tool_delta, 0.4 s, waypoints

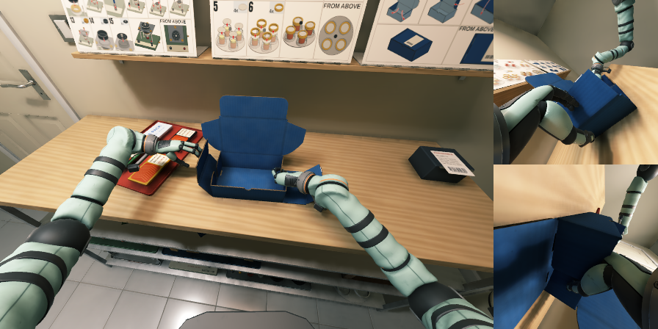R 120 465 419, 1 46 89, -100 0 1, 0, tips 11 34 104, 22 45 106, 3 44 105. L -180 418 427, 59 80 5, -80 59 -7, 51, tips 13 -8 105, 17 -71 105, 4 -73 105. Base. Head 0 39. Camera 513, 0 71 70, 100 0 0

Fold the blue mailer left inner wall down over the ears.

R506500505500498499500t505525489i494485493m501492496 L511451539500500500504t500503500i500498500m500500500 B500500500 E500500
